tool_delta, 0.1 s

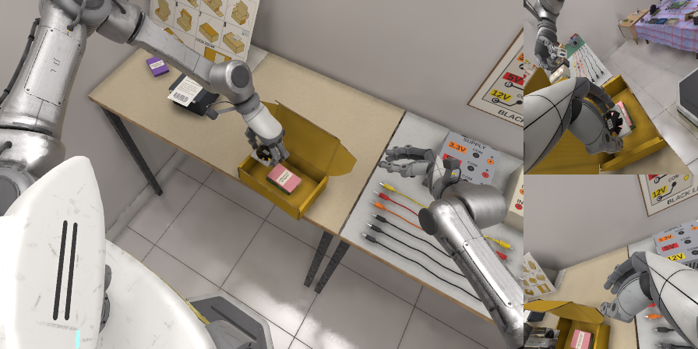R 287 736 442, -77 48 42, 59 31 74, 24, tips 15 31 134, 25 71 135, 7 71 135, -11 43 72. L -7 830 524, -1 100 0, -80 -1 60, 55, tips 13 -15 134, 26 -86 135, 7 -86 135, -11 -47 60. Base. Camera 1751, -2 88 48, 100 2 0

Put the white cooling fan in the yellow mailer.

R500500500500500500499t500500500i500500500m500500500r500500500 L495451509501500502486t500482497i499510499m500509498r500500500 B500500500
